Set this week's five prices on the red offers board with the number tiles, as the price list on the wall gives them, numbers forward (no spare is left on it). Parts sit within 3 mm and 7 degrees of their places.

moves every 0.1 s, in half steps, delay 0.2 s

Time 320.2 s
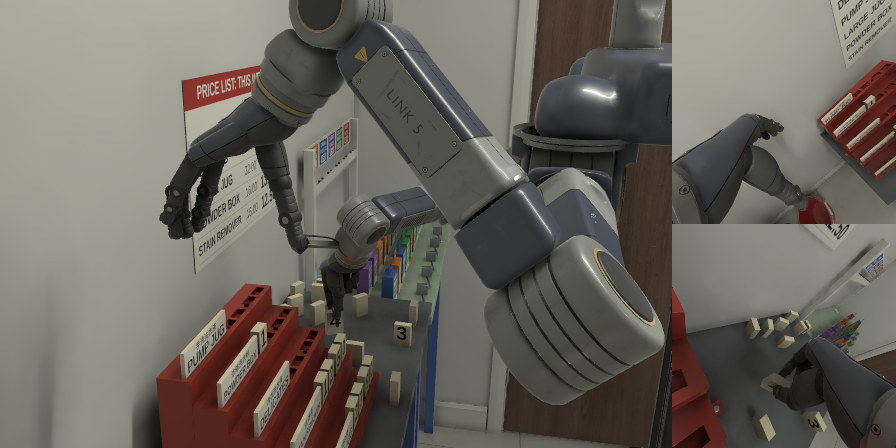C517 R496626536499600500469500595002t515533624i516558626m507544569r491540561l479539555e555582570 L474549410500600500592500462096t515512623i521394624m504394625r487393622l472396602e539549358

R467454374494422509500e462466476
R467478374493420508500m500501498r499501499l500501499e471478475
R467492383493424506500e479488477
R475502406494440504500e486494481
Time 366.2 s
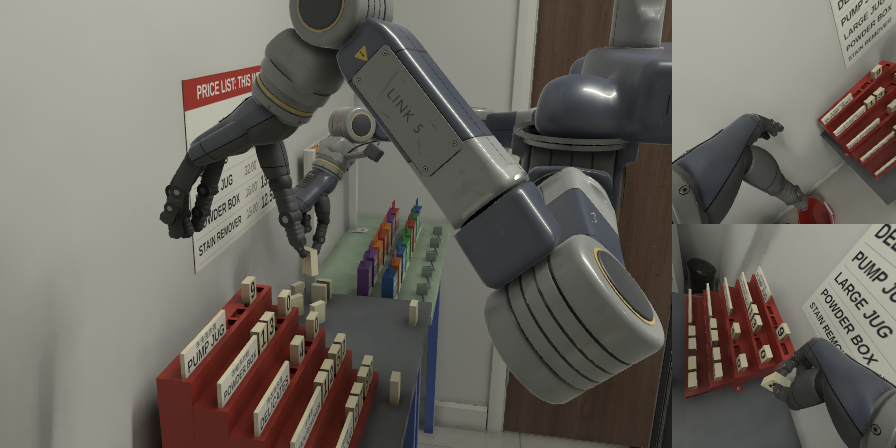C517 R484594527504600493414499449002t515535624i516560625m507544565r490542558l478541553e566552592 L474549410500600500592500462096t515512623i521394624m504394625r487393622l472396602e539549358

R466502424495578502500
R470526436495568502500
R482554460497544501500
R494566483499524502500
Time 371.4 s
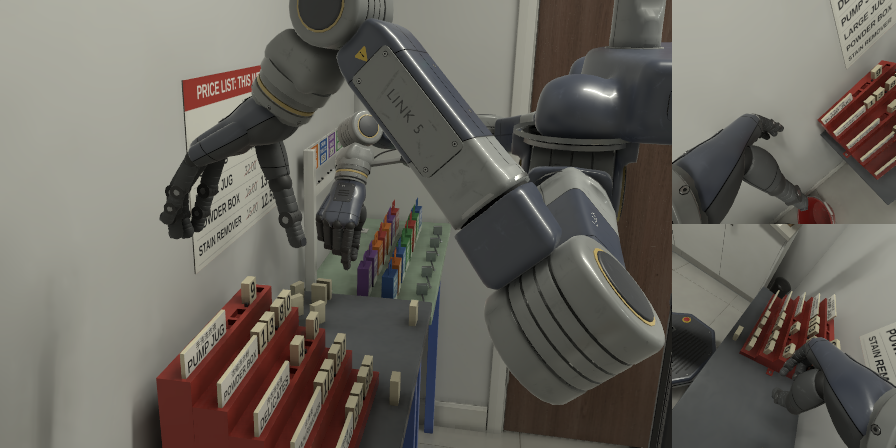C517 R506602537502600509475509403011t514529624i515565625m506544574r490540566l479539560e575557595 L474549410500600500592500462096t515512623i521394624m504394625r487393622l472396602e539549358

R590500588506392500500e524458514
R585508584506394500500e526428515
R575528576506398500500e520420510
R563550564506410502500e517456505
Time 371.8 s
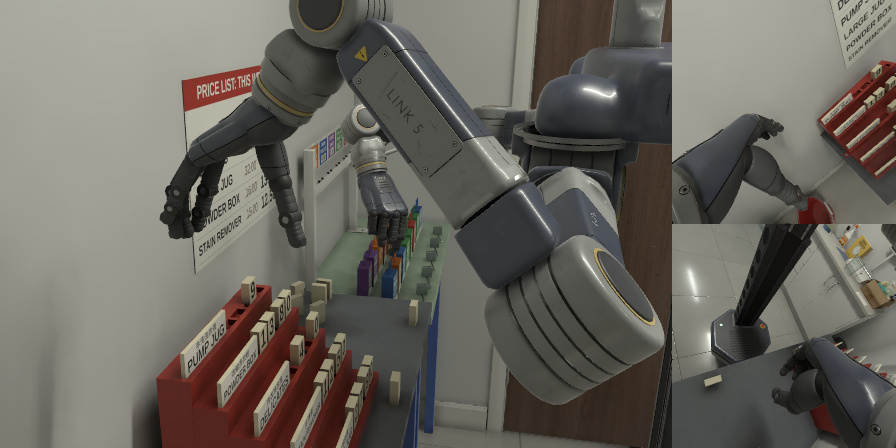C517 R526602558490599510561514422011t514529624i515565625m506544574r490540566l479539560e583547599 L474548410500600500592500462096t515512623i521394624m504394625r487393622l472396602e539549358

R545572544504432501500e514502503
R528588526503458499500e502530501 Le495502502
R512590513503480499500e494542498
R505580504e487538495
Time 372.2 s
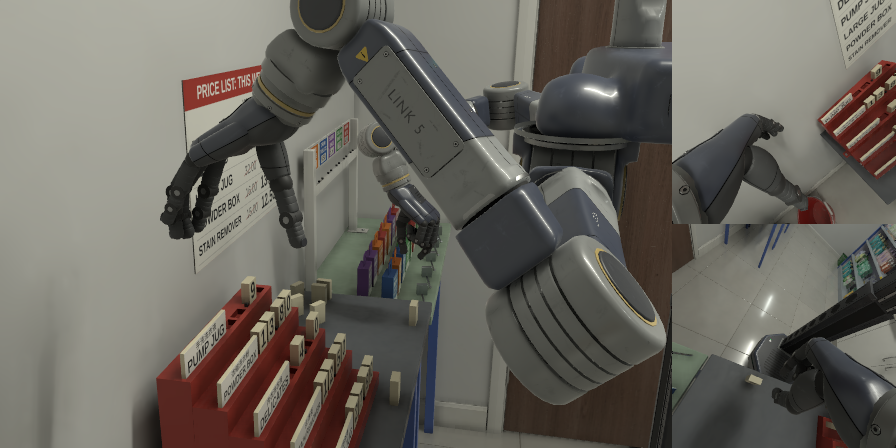C517 R537615570483598505594517470011t514529624i515565625m506544574r490540566l479539560e587545600 L475549410500600500592500462096t515512623i521394624m504394625r487393622l472396602e539549359

R503558499500500500500
R503532499
hold
hold
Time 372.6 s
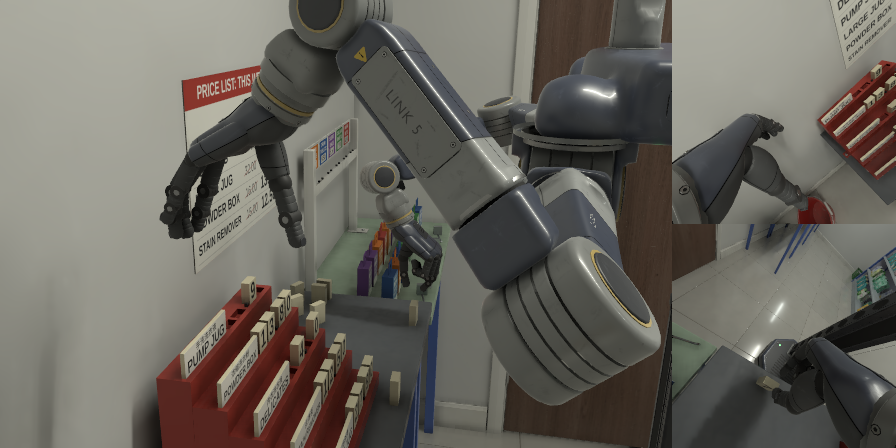C517 R538630571484599505595517475011t514529624i515565625m506544574r490540566l479539560e585551599 L474549410500600500592500461096t515512623i521394624m504394625r487393622l472396602e539549359

hold
hold
R501506498
R499514497
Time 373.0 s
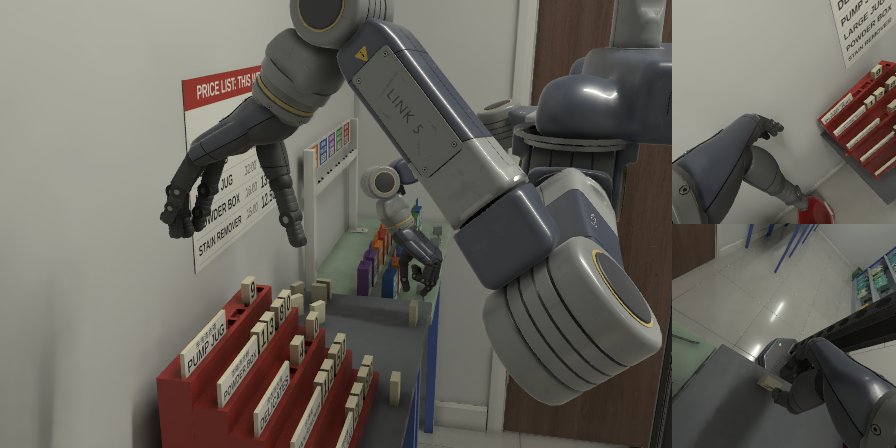C517 R538632571484599505595517474011t514529624i515565625m506544574r490540566l479539560e585552599 L474548410500600500592500462096t515512623i521394624m504394625r487393622l472396602e539549359

R501524498
R503530499
R503528499
R502522501t500504500i500496500
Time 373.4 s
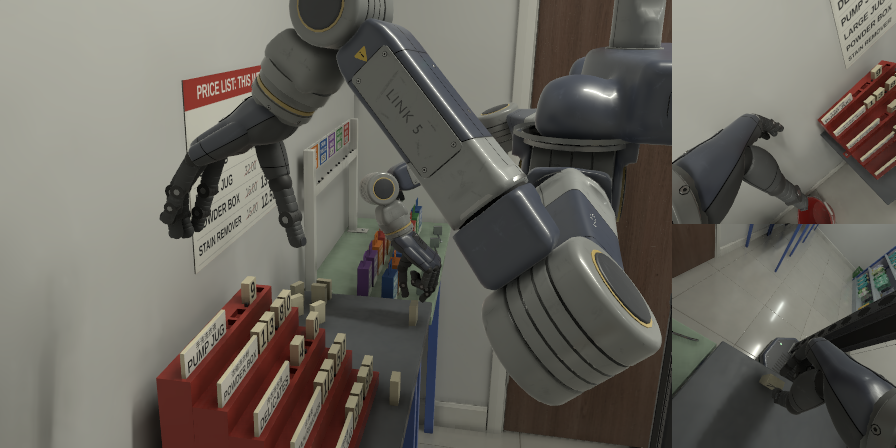C517 R538636570484599505595517474011t514529624i515565625m506544574r490540566l479539560e584554599 L474548410500600500592500462096t515512623i521394624m504394625r487393622l472396602e539549359

R502516501t501505500
R502508501i501495500
R503504499t500504500i500495500
Rt500504500i500497500
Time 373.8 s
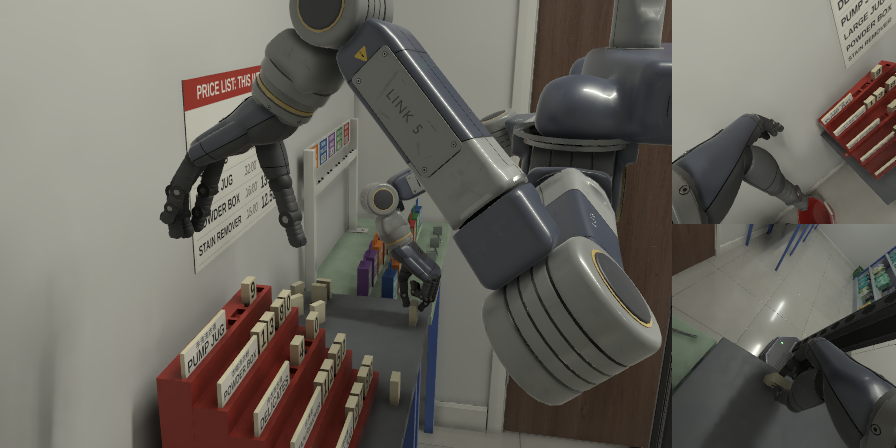C517 R538640570484599505595517474006t515532624i515562625m506544574r490540566l479539560e584557598 L474548410500600500592500462096t515512623i521394624m504394625r487393622l472396602e539549359

R502498501t500503499i500497499l500500499
R500494500500502500500t501507498i501494498m500500497r500500497l500500498
R493484491500512500500l501500497
R479470477501526498500t500508498i501492498r500500497e484488498
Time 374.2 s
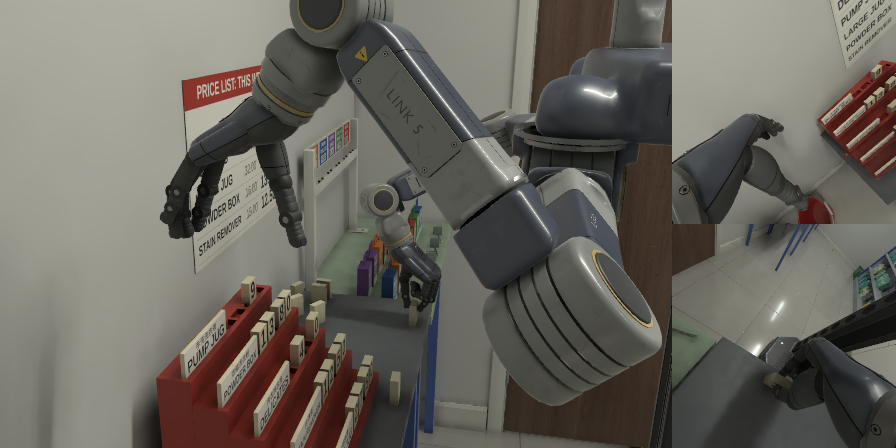C517 R538640570484599505595517474003t515534624i516560626m506544574r490540565l479539559e584557598 L474548410500600500592500462096t515512623i521394624m504394625r487393622l472396602e539549359

R458446459501552498500m500500497r500500497l501501497e468486494
R439426443501576496500m500500497e469490492
R424414426501590496500t501507498m500500497r500500497l500500498e458486487
R413408415501596496500m500500497r500501497l500500498e452478485
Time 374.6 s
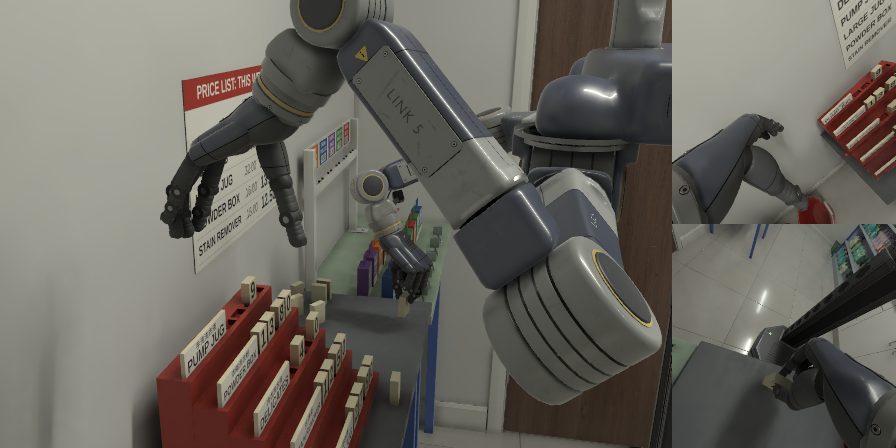C517 R531631564487599510583516447003t515534624i516559626m506544570r490540562l479539556e580555597 L474549410500600500592500462096t515512623i521394624m504394625r487393622l472396602e539549359

R408406411500600496500e453476483
R408406411497600497500m500500497l500501498e454472481
R408408413497600497500e456462480
R407408415496600499500m500500497r500501499l500501499e457448478 Le500496500
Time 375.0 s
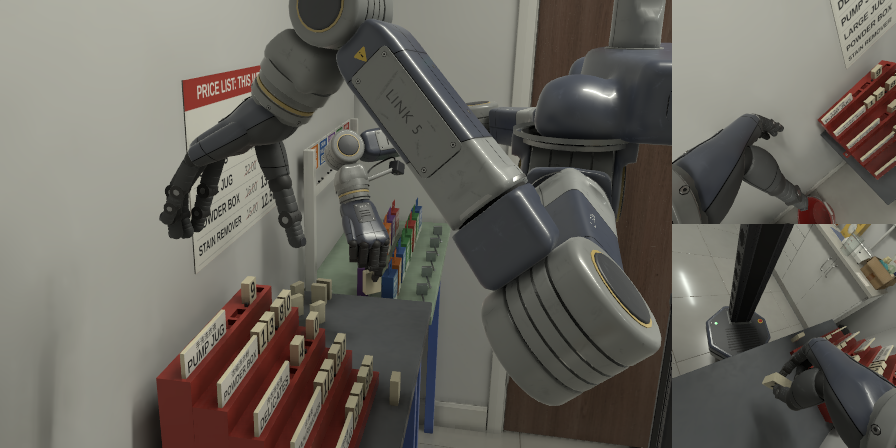C517 R509608543503599515518514403003t515534624i516559626m506544567r490541559l479540553e568549593 L474548410500600500592500462096t515512623i521394624m504394625r487393622l472396602e539549359

R409412416496600499500e460438475
R411422417496600500500e454428464
R411444417496598500500e453428455
R414470418495596502500e450422441
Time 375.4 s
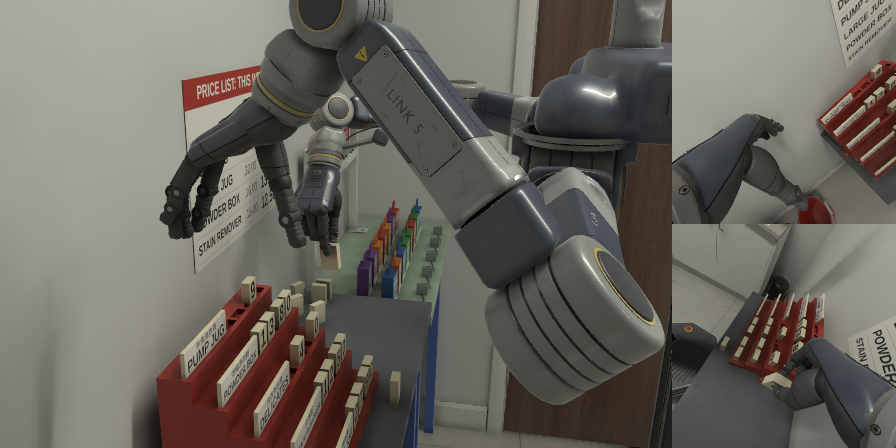C517 R492591526513599507454512412003t515534624i516559626m506544564r490542558l478541552e561540589 L474549410500600500592500462096t515512623i521394624m504394625r487393622l472396602e539549358

R418486424497594503500e447418423
R421496429499590504500e443428406
R427502434498586506500e443448395
R436506440498582506500
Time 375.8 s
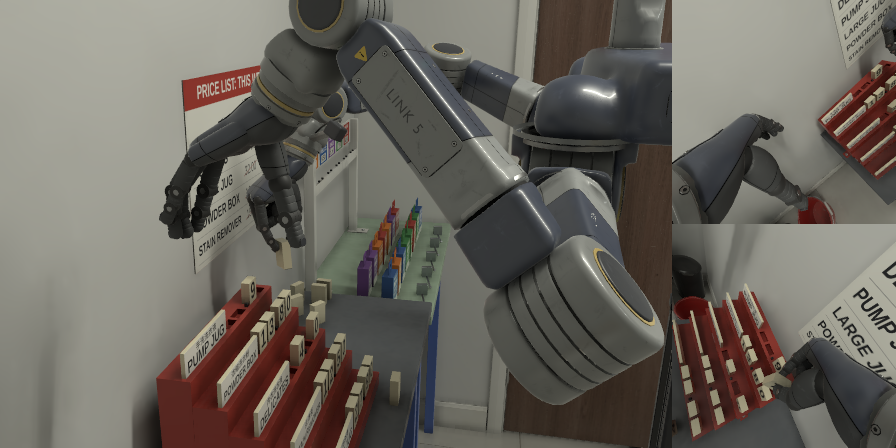C517 R473585507514599494408511463003t515534624i516559626m506544564r490542558l478541552e549522575 L474549410500600500592500462096t515512623i521394624m504394625r487393622l472396602e539549358

R451522456498564506500
R471542475500540504500
R488550493501522503500
R497542501
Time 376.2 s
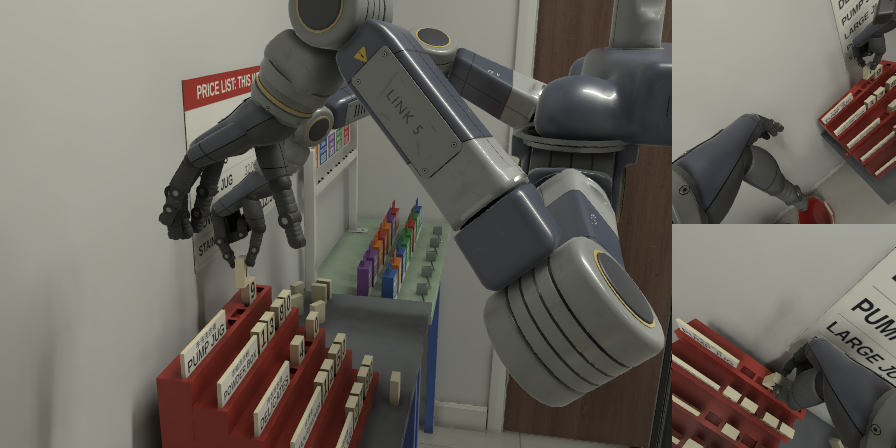C517 R460589494506599486402509515003t515534624i516559626m506544564r490542558l478541552e538516554 L474549410500600500592500462096t515512623i521394624m504394625r487393622l472396602e539549358

R501524503
R504508501
hold
hold
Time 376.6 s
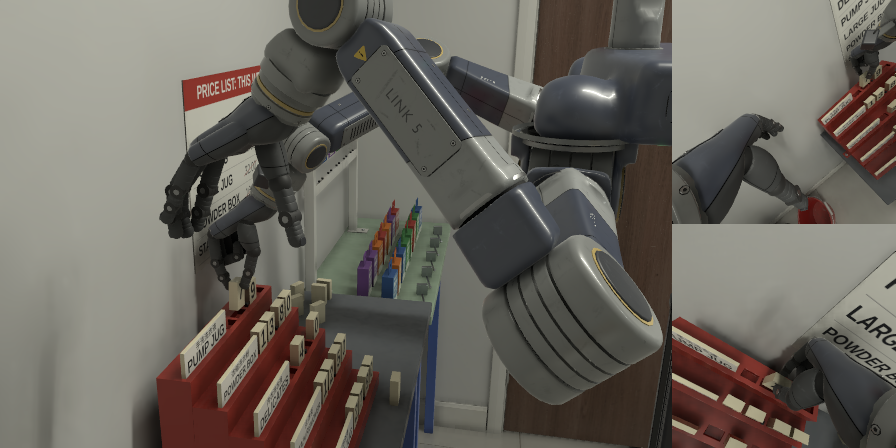C517 R458596493505599486403508521003t515534624i516559626m506544564r490542558l478541552e535520550 L474548410500600500592500461096t515512623i521394624m504394625r487393622l472396602e539549358

hold
hold
hold
R503502499499504502500
R503504497499506502500
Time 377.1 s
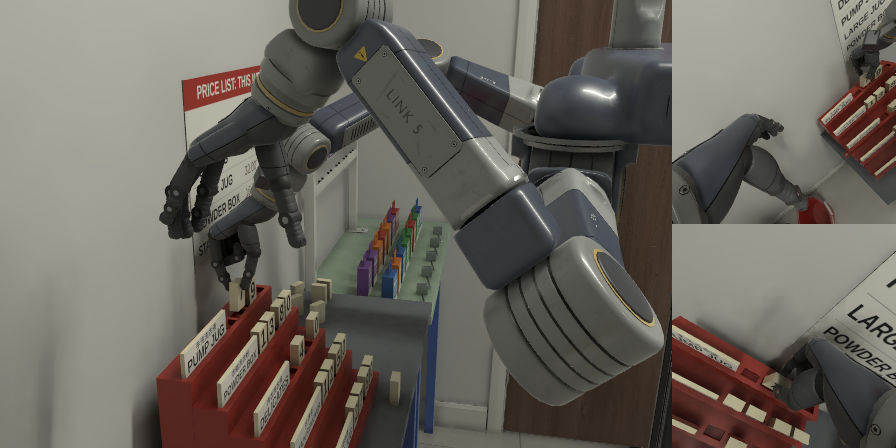C517 R459597493505599486403508521003t515534624i516559626m506544564r490542558l478541552e535520550 L474549410500600500592500462096t515512623i521394624m504394625r487393622l472396602e539549358

R505508498
R504508500
R505504504
R504502506502500501500
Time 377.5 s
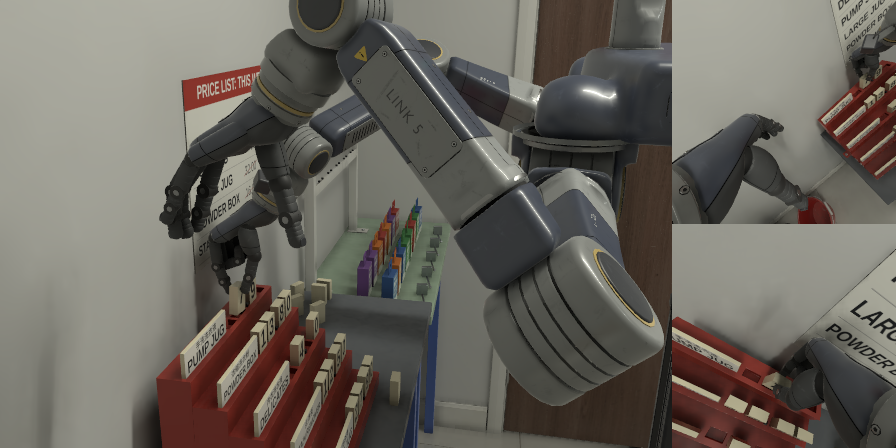C517 R459598493504599485403507524003t515534624i516559626m506544564r490542558l478541552e535520549 L474549410500600500592500462096t515512623i521394624m504394625r487393622l472396602e539549358

R502502501509500499500
R501504492517500496500
R500506489517500496500
R500508494512500498500
